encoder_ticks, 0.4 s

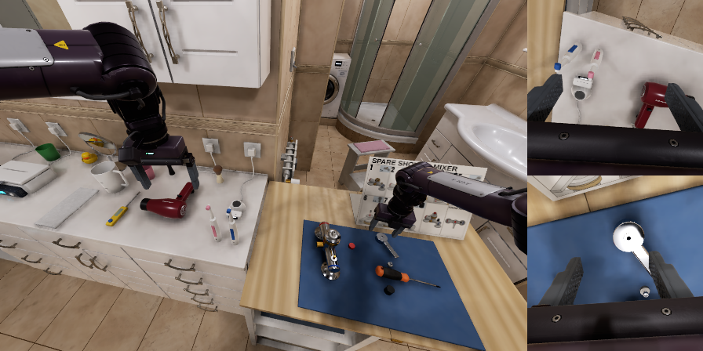R joints 88 46 -123 54 -60 18 -57, 553 -456 82, -1 0 -100, -34 -94 0, 70. L joints 144 35 -133 101 -76 39 144, 486 224 401, 0 0 -100, 0 100 0, 110. Torso joints 834. Base. Camera 141 -2 732, 75 0 -66, 0 -100 0
3048,2571,644,2665,1367,2258,1405,70,3681,2451,537,3195,1182,2493,3686,110,834,0,0,2048

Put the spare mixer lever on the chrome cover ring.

3021,2542,610,2581,1402,2309,1249,70,3683,2451,537,3196,1181,2493,3686,110,833,0,0,2048
